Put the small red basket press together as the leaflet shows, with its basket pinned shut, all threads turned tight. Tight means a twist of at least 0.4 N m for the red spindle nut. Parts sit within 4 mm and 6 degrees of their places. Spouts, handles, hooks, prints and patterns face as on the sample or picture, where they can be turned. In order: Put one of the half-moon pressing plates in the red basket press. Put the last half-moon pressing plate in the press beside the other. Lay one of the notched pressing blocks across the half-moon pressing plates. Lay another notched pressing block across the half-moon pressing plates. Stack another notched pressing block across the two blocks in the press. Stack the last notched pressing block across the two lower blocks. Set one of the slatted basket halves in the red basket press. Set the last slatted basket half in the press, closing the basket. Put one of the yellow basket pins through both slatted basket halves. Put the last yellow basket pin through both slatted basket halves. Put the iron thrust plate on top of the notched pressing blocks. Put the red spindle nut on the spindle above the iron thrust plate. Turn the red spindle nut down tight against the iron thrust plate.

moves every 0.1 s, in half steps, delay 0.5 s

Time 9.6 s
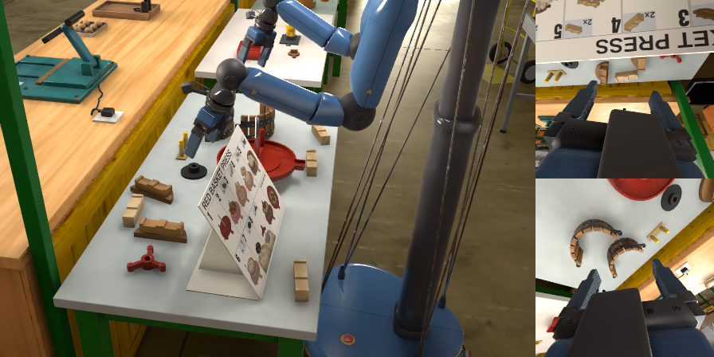C532 R489680714470595500433479429094e578653689 L460685581463592513458496410094e558654576

hold
R499506508501502503500 L501494496497506501500
R495516519501508509500 L501486492492516506500
R493530536503514516500 L502474482483530511500
R491542550505520521500 L504464472474546514500
R489548560508524524500 L507458464467556514500
R488550562510524525500 L505458462463560514500
R489548560511524523500 L504464459461560514500
R490544558513524522500 L505470455459558513500
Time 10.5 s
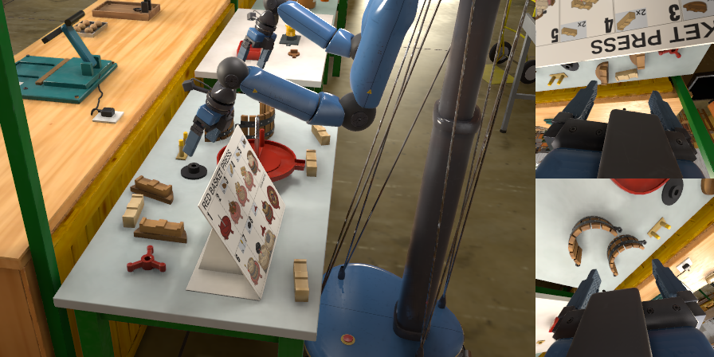C532 R488682717465594502431476431094e579653689 L460683579462592512450491414094e558654576

R494536547512518519500 L506476453456558510500
R497524531509512512500 L507482451454558509500
R498512516504508506500 L507490445455558507500
L508500441454556505500
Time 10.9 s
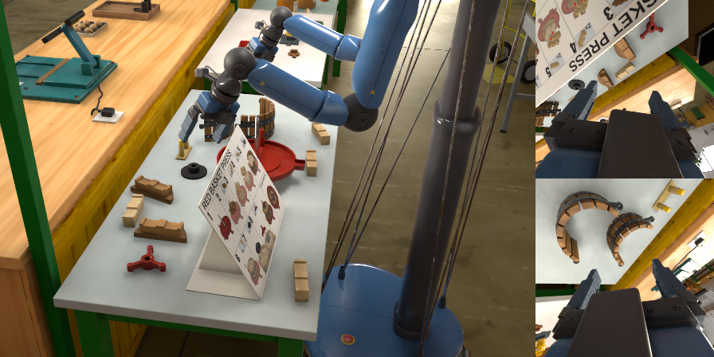C532 R486693729451586514425467442094e586654688 L461674571456589507422466447094e560655576

R499500502 L509508439453554502500
L511512440451554501500
R500500500 L511514440449554499500
L511514440449552494500
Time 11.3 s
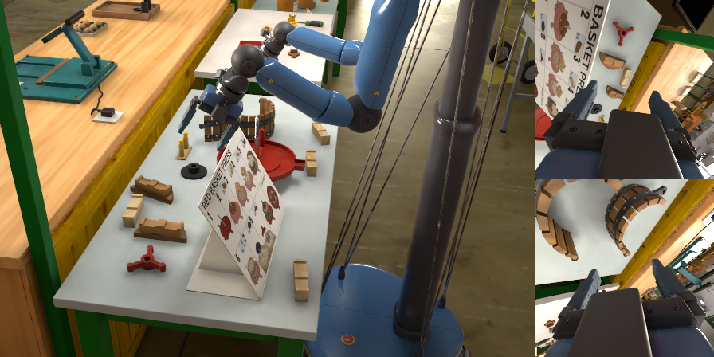C532 R484700738444579526423463449094e589655687 L463670561450587499413450499094e562655575

L509512446453548494500
L507512451458542493500
L507510464466532494500
L504508476478520496500
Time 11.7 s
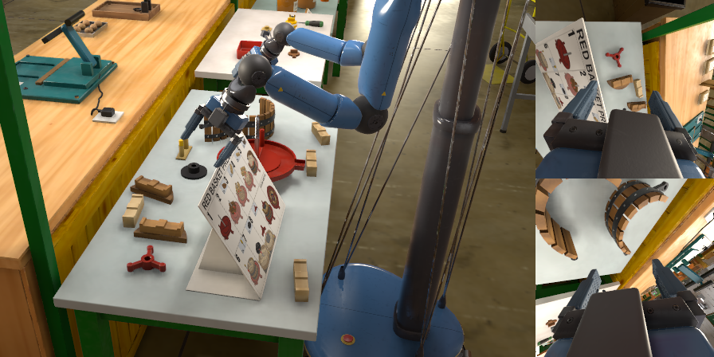C532 R484700739444578527422462449094e589655687 L465672548446584489425458551094e566655575

L502504488488510498500
L501500496
hold
hold
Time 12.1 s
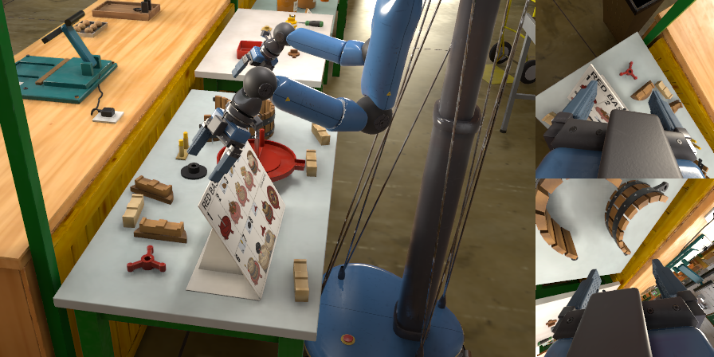C532 R484700739444578527422462449094e589655687 L466675536445581480447484583094e568656575

B500500501
B502502508
B504506520
B507511533
B510515545
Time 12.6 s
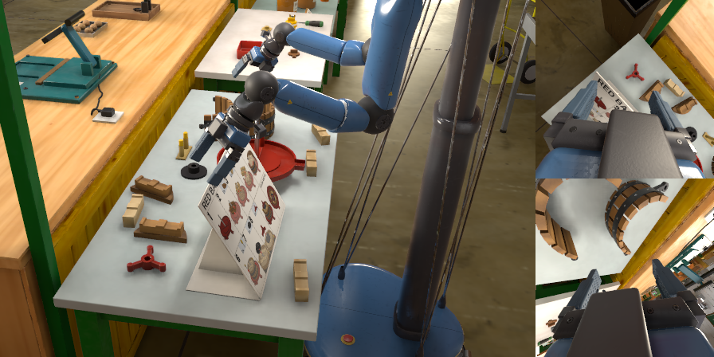C532 R484700739444578527422462449094e589655687 L467675534445580478453492588094e569656575

B512518555
B513520563
B514522569
B515524573
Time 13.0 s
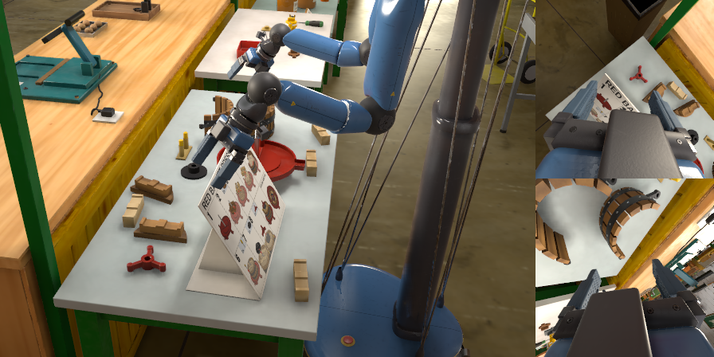C532 R479700733443578525425462446094e586655686 L470675528445580475449492586094e570656573

B515524574
B514523573
B513522569
B513520563
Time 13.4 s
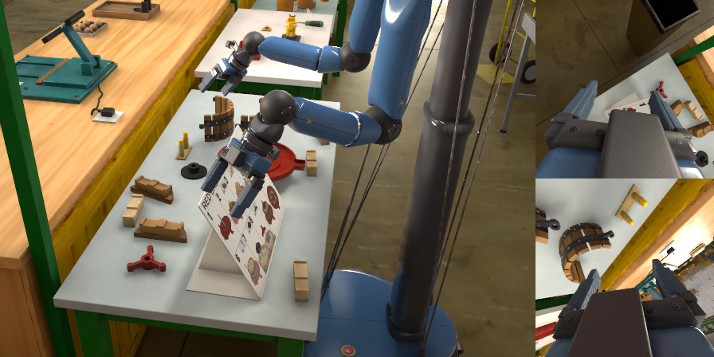C532 R454700701440578515435462434094e570655676 L481676498451580466435492575094e572656562

B511517555
B509514545
B507510533
B505506520
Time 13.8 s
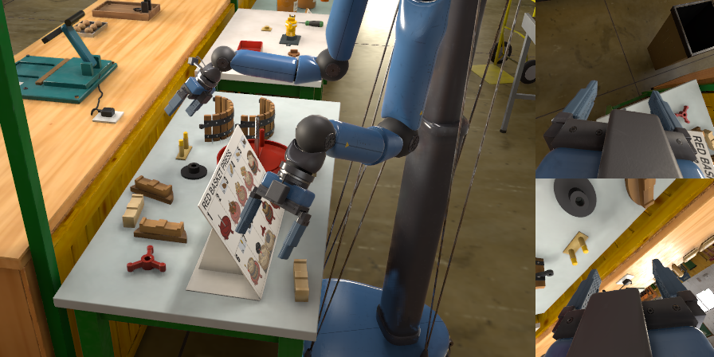C532 R433700656438579501451463421094e551655657 L504676464460580456420492559094e578656546

hold
hold
hold
hold
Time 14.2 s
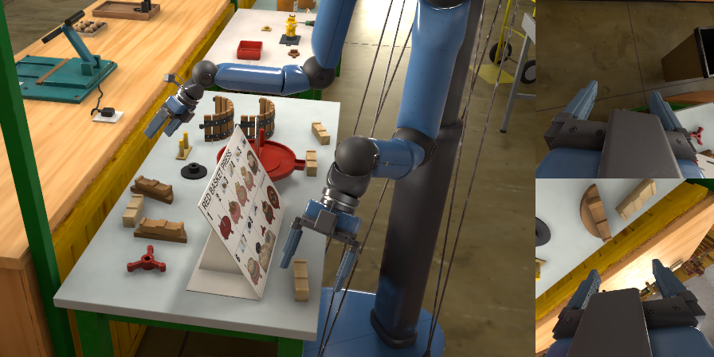C532 R424700622439579491464463414094e540655641 L525676443467580451411491546094e586656536

hold
hold
R503512499506502496476
R504528501513504492500
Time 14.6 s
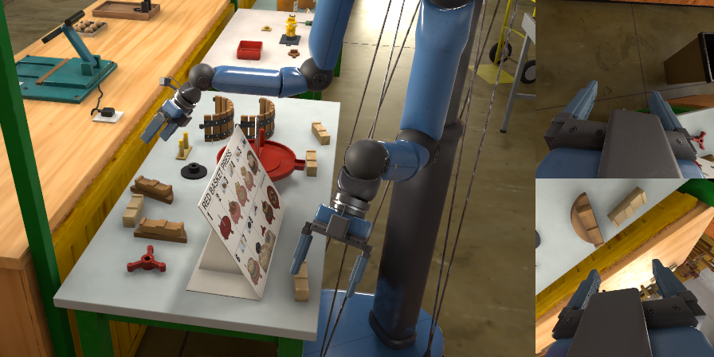C532 R423700618439578490466463414094e538655637 L528675441468580450410491544094e587656534

R507544505519506488500
R509558503523506483500
R512564502523506478500
R512564502519506477500
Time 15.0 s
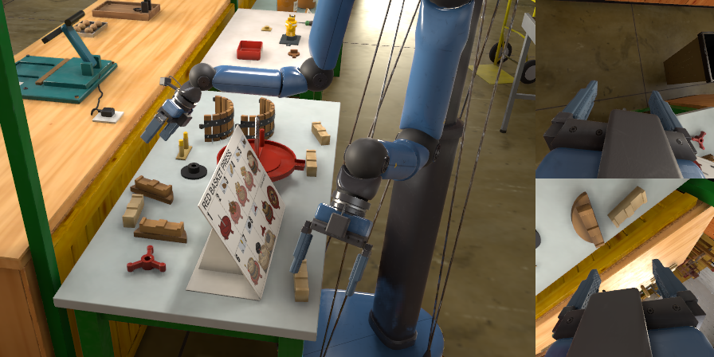C532 R423700618439579490466463414094e538655637 L528675441468580450410492544094e587656534

R513564500515504476500
R513558500513504477500
R510542501508502484500
R506526500504502489500
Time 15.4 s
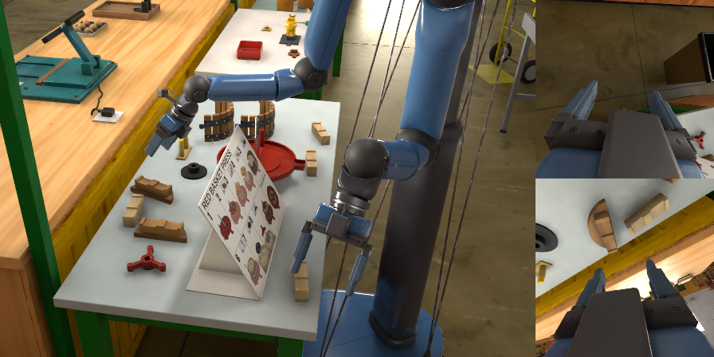C532 R425711618448585505459480411070e534654635 L528675442468580450410492544094e587656534

hold
hold
R502500501
hold
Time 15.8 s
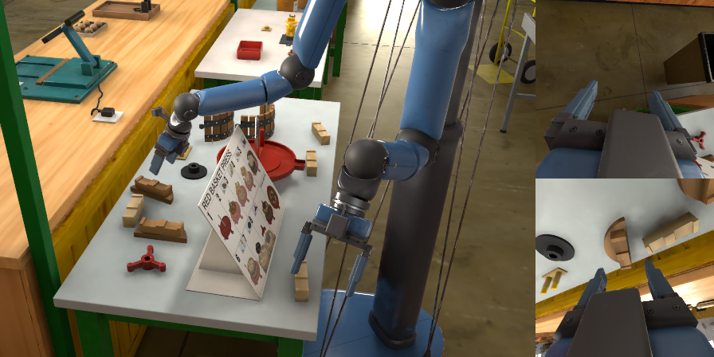C532 R427725619464592516454498411070e524651631 L528675441468580450410492544094e587656534

R500500500
hold
R497506501
R497520503
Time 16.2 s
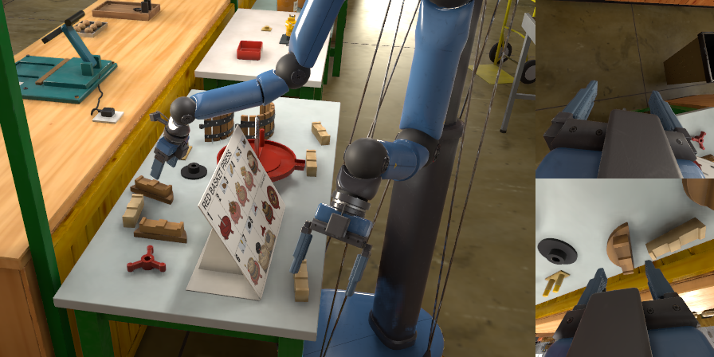C532 R428727619467593518454500411070e521650630 L528675441468580450410492544094e587656534

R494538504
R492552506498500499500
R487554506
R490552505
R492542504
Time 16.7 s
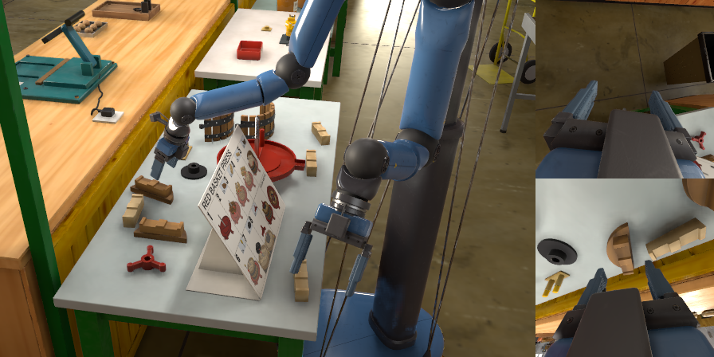C532 R428728619467593518454500411070e521650630 L528675441468580450410492544094e587656534

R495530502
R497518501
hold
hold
